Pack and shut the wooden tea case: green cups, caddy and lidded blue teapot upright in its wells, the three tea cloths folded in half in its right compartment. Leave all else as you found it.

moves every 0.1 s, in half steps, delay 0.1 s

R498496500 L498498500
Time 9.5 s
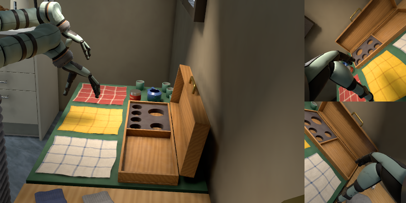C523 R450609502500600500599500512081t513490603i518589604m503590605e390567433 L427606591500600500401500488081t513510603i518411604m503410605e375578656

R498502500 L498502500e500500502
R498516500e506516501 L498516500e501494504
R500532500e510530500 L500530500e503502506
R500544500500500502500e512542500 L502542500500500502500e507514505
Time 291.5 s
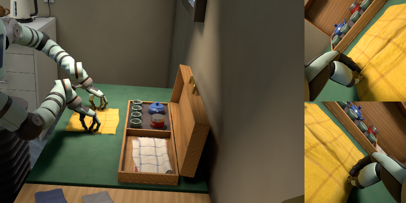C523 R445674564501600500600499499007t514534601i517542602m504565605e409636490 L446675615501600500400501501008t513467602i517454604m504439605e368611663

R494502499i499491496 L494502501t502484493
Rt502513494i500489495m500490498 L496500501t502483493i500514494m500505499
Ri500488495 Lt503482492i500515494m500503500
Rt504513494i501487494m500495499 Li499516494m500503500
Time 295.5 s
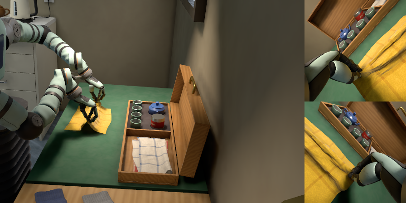C523 R445663563500600500600500500000t510540601i517536603m503550604e409636491 L445663615500600500400500501000t512463603i519455606m504452604e369603665

R501484492 L499486494
R504474485 L502476488
R505466481 L505464483
R508458476500502500500 L508456476
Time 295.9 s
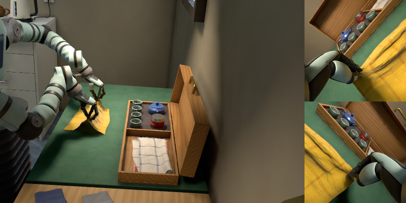C523 R446658561500600500600500500000t510540601i517536603m503550604e409636490 L446658612500600500400500501000t512463603i519455606m504452604e371601665

R509454470e505498493 L510454472
R510458464e508496485 L511458466
R512462460e514492475 L512462460
R513468455e523484464 L513468455500498498500
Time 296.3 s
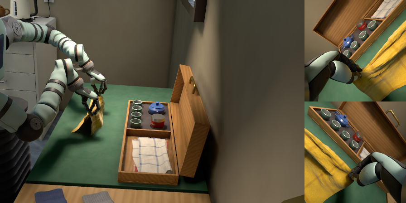C523 R449649554500600500600500499000t510540601i517536603m503550604e411635487 L449650605500600500400500501000t512463603i519455606m504452604e378602663

R515474453e527480455 L515472453
R516478449e528476449 L516478451500500500500
R516482447e526474445 L516482449
R516484449e523472444 L516482447
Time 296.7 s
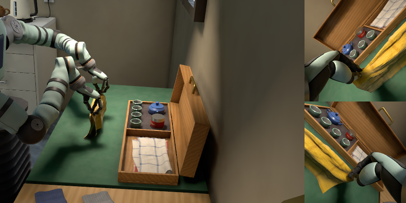C523 R452645543500600500600500499000t510540601i517536603m503550604e416631476 L453645595500600500400500500000t512463603i519455606m504452604e388606657

R516484449e516478447 L516482447
R518484447500500500500 L516484449
R518486447 L516486449
R516488449 L516486449
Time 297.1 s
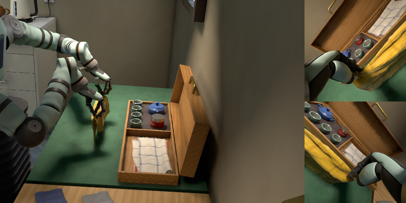C523 R457642532500600500600500499000t510540601i517536603m503550604e418627465 L457642584500600500400500500000t512463603i519455606m504452604e399609649

R518488448 L518486448
R520490448 L518490448500498500500
R520492446500498500500 L518492447
R520494448 L520492448
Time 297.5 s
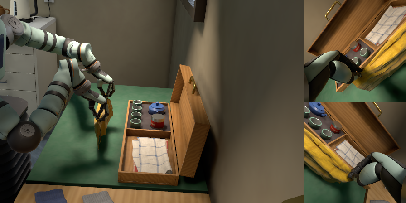C523 R462641521500600501600500500000t510540601i517536603m503550604e417626455 L461641572500600500400500499000t512463603i519455606m504452604e409611640

R520494448 L520492448
R520494448 L520494448
R520496448 L520494448
R520496448 L518496448
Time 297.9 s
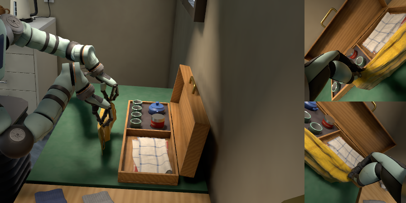C523 R467640510500600501600500501000t510540601i517536603m503550604e415624446 L466640561500600500400500499000t512463603i519455606m504452604e416612629

R520496448 L518496450
R518498448 L518498448
R518498448 L518498448
R515500453 L515498455
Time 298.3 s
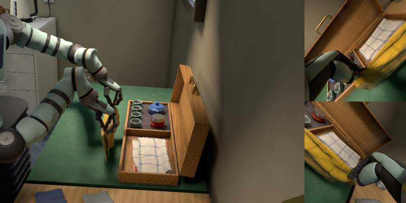C523 R471640499500600501600500501000t510540601i517536603m503550604e411623439 L471640550500600500400500499000t512463603i519455606m504452604e422612618

R512500462 L512498462
R508498472 L508498472
R503498483 L503498483
R501498494
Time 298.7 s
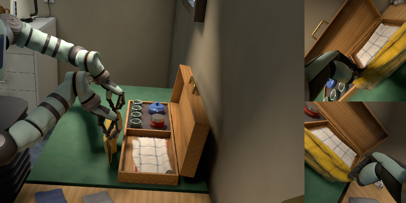C523 R474640492500600501600500501000t510540601i517536603m503550604e409622435 L473640543500600500400500499000t512463603i519455606m504452604e424611612

hold
hold
L498498500500498500500
hold
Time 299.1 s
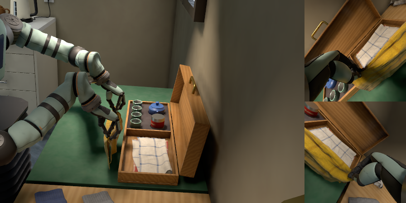C523 R474640492500600501600500501000t510540601i517536603m503550604e409622434 L473640543500600500400500498000t512463603i519455606m504452604e424611612

hold
hold
hold
hold
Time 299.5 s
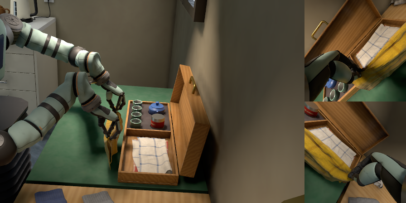C523 R474640492500600501600500500000t510540601i517536603m503550604e409622434 L474640543500600500400500498000t512463603i519455606m504452604e424611611

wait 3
R502500500 L500498502
R506500499 L504500501
R510502500500498498500 L510504500500500498500
R516506501 L516506501
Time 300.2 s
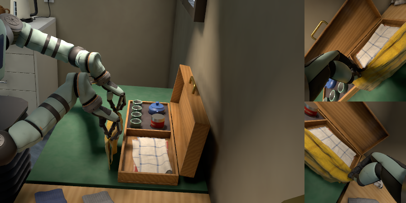C523 R475641492500600501600500501000t510540601i517536603m503550604e409622435 L475641543500600500400501498000t512463603i519455606m504452604e424612611

R520510501498500498500 L520508501500500498500
R524510500 L524510500499500496500
R524510500499500496500 L524512500
R524510500 L524512500
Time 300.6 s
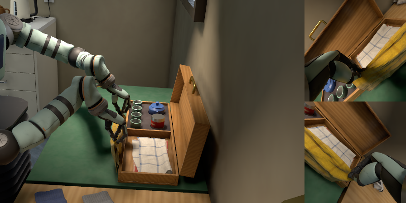C523 R481643491502600500600498501000t510540601i517536603m503550604e411622437 L481644543502600500400502498000t512463603i519455606m504452604e424612610

R524512498 L524510500500500498500
R524512500499500496500 L524510500499500496500
R525510502 L525510502
R525510502499500496500 L523512502499500496500
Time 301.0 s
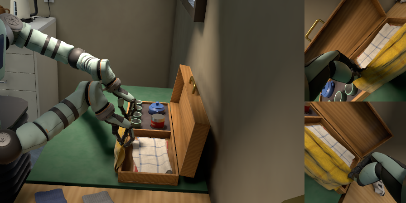C523 R487646491504600499600496502000t510540601i517536603m503550604e412623439 L486646542503600500400503498000t512463603i519455606m504452604e425612607

R524512500501500494500 L525512502501500494500
R524512500 L525512502501500494500
R524512500499500496500 L522510500499500494500
R525512502499500494500 L523510502499500494500
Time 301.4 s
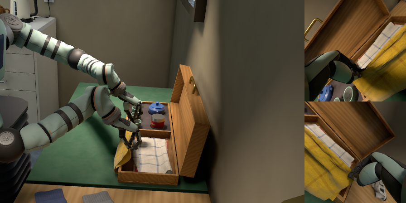C523 R493650491506600500600494502000t510540601i517536603m503550604e413623441 L492650542507600500400507498000t512463603i519455606m504452604e425613605

R525512502 L525512502
R523512502501500496500 L525512502501500496500
R522512500501500494500 L523512502501500494500
R524512500499500494500 L523512502
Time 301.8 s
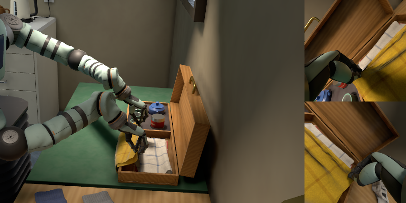C523 R499653491510599500599490502000t510540601i517535603m503550604e414623443 L498653543510599500401510498000t512463603i519455606m504452604e426613603

R525512502499500496500 L523512502499500496500
R523512502499500496500 L525512502499500494500
R523512502499500496500 L525512502
R525512502501500496500 L523512502501502496500
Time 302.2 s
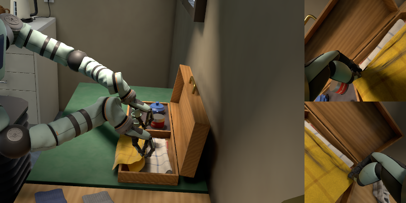C523 R505656491513599500599487502000t510540601i517535603m503550604e416623447 L504656543513599500401513498000t512463603i519455606m504452604e426612599

R524512500501500494500 L523512502501502494500
R522514500 L523512502
R523514502499502496500 L523512502499500496500
R523512502 L523512502
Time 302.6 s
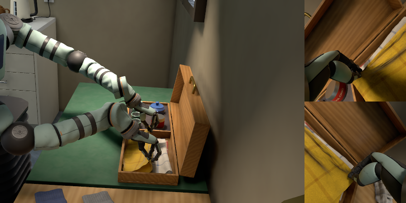C523 R511659491516599500599484501000t510540601i517535603m503550604e418622450 L510659543515599500401515498000t512463603i519455606m504452604e427612595

R522512500499500496500 L523512504501500496500
R523512502 L523512502
R523512502 L523514502
R522514500499500496500 L523512502499500496500
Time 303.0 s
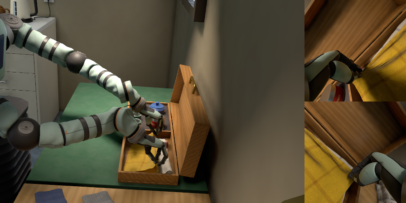C523 R516663491517599500599483502000t510540601i517535603m503550604e420621455 L516663543517599500401517498000t512463603i519455606m503452604e427611589

R520512501 L521510503
R516508501 L515510504
R511504502500500498500 L509504503502500498500
R504502501 L503500504
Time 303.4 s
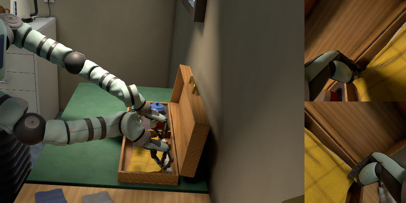C523 R521665492519598500598481502000t510540601i517535603m503550604e422619459 L520665543519598500402518498000t512463603i519455606m503452604e427609581

R500500502 L499498504
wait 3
Lt504479489i496521490
Rt505507497i500497498m501497499 Lt503488494i497513494m500501498
Rt503491502i501513502m500505500 Lt502506500i499493500m500493500
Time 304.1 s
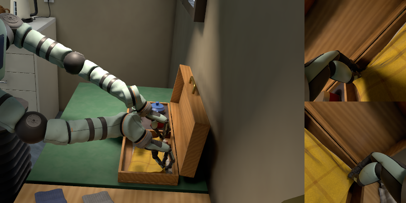C523 R521666492519598500598481502000t510540601i517535603m503550604e423619459 L521666543519598500402519499000t512463603i519455606m503452604e427608580

Rt503479504i501524503m500511501 Lt501519502i499485499m500487501
Rt503476503i500523502m500512500 Lt503521502i502482499m500487501
Ri500517501m500508501 Lt501518502i501486499m500491501
Rt501492500m500503500 Lt500508500i500494499m500497500
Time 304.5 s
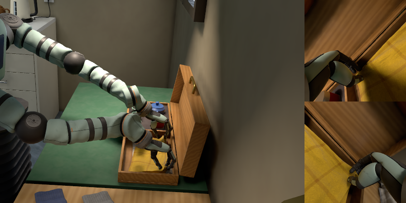C523 R521666491519598500598481502025t512521604i518557605m503561605e423619459 L521666543519598500402519499026t513479604i518441605m503440605e427609580

Lt500502500i500499500
Li500501500
hold
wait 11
R496492501 L494492501
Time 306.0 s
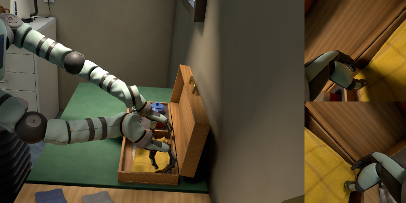C523 R521666492519598500598481502032t513517604i518561605m503562605e423619460 L521666543519598500402519499032t513483604i518438605m503438605e427609580

R496490501 L494490501
R494484501 L492484501
R492478499 L490478502
R492474499 L488474502
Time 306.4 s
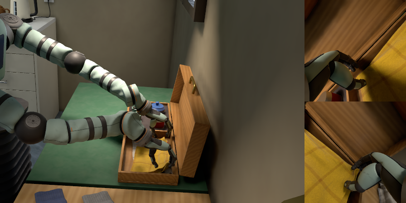C523 R521663492519598500598481502032t513517604i518561605m503562605e422619458 L520663543519598500402519499032t513483604i518438605m503438605e427608583

R492472501 L488472504
R492472503 L490472504
R492476501500502500500 L492476503500500498500
R494482499 L492482501
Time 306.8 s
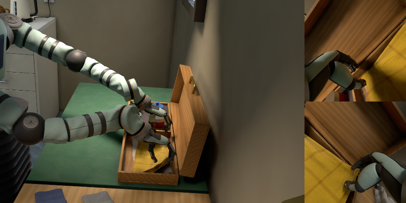C523 R520658492519598500598481501032t513517604i518561605m503562605e422618456 L519658543520598500402520498032t513483604i518438605m503438605e428608588

R496488501 L494488501e504490499
Le503490495
hold
hold
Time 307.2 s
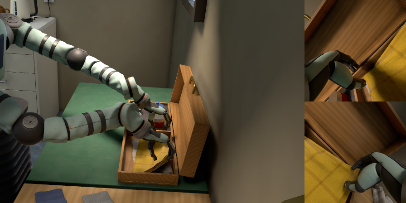C523 R519657492519598500598481501032t513517604i518561605m503562605e422618456 L519657543520598500402520499032t513483604i518438605m503438605e428607589

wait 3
R496496503 L494496503
R494496503 L493496505
L495496505
hold
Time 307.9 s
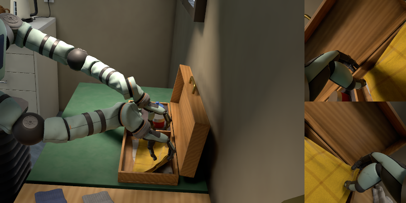C523 R519657492519598500598481501032t513517604i518561605m503562605e422618456 L518657544520598500402520499032t513483604i518438605m503438605e428607590

R498494502
hold
R496496501
R494500501
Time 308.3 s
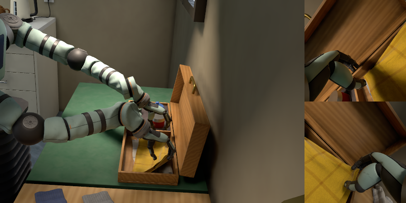C523 R519657492519598500598481501032t513517604i518561605m503562605e422618456 L518657544520598500402520499032t513483604i518438605m503438605e428607590

R494502501
R492504501
R490506502
R490510500
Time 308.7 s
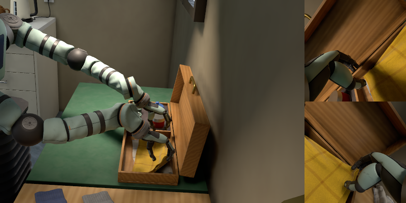C523 R518658492519598500598481501032t513517604i518561605m503562605e421619455 L518657544520598500402520499032t513483604i518438605m503438605e428607590

R490510500
R490508502
R490506502
R492504501
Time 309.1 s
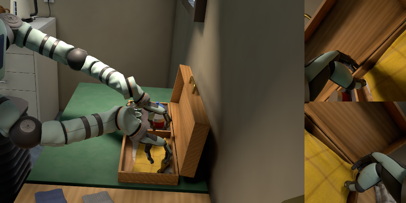C523 R517661492519598500598481501032t513517604i518561605m503562605e420621455 L518657543520598500402520499032t513483604i518438605m503438605e428607590

hold
hold
hold
R498496500
R500498500
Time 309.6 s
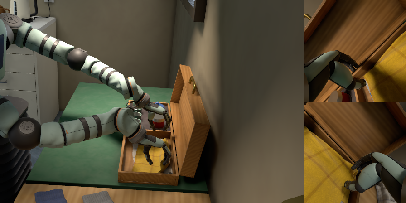C523 R516662492519598500598481501032t513517604i518561605m503562605e420621455 L518657544520598500402520499032t513483604i518438605m503438605e428607589

R504498501
R508498501
R510500500
R509498503
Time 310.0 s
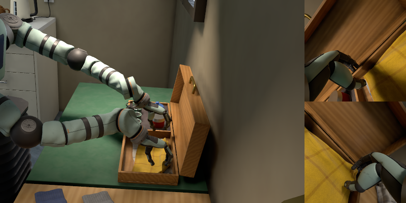C523 R518663492519598500598481501032t513517604i518561605m503562605e421620457 L518657544520598500402520499032t513483604i518438605m503438605e428607589

R504498501
R502498502
hold
hold
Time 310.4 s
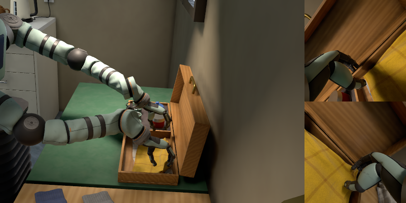C523 R520663492519598500598481501032t513517604i518561605m503562605e422620458 L518657544520598500402520499032t513483604i518438605m503438605e428607590

hold
Ri500493500m500510500
hold
Ri500492500m500510500
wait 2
